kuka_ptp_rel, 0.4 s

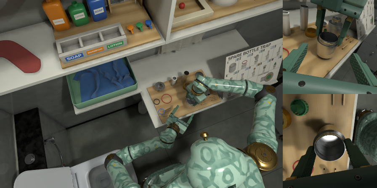R joints 93 50 -91 110 -129 103 -75, 475 -228 886, 1 0 -100, -97 -23 -1, 57. L joints 53 17 -84 116 0 -51 -108, 416 -149 903, 55 -80 -23, -82 -57 -1, 84. Torso joints 268. Base. Camera 163 199 1898, 41 -14 -90, -35 -94 -1

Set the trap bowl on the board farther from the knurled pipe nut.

R: PTP_REL {A1 -0.91, A2 0.35, A3 -0.25, A4 0.49, A5 -0.48, A6 -0.91, A7 0.66}
R: GRIP(47.2)
L: PTP_REL {A1 -0.01, A2 -0.03, A3 0.00, A4 0.01, A5 0.01, A6 -0.06, A7 -0.01}
